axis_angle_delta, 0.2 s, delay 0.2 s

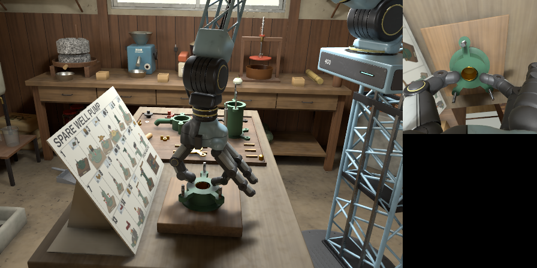R 686 261 958, 0 0 -100, -89 45 0, 40, tips 0 -33 158, 30 123 158, 0 30 160, -30 123 158. Base. Camera 859 985 1392, -21 -90 -37, -98 21 2

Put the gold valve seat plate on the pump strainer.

position: -1.1 -6.7 4.3; rotation: 0.02 0.02 -1.00 21.5; gripper: 2.8; thumb: 0.0 0.4 -0.2; index: 0.0 -0.1 0.1; middle: 0.0 -0.6 -0.1; ring: 0.0 0.0 0.0
base: 0.0 0.0 0.0
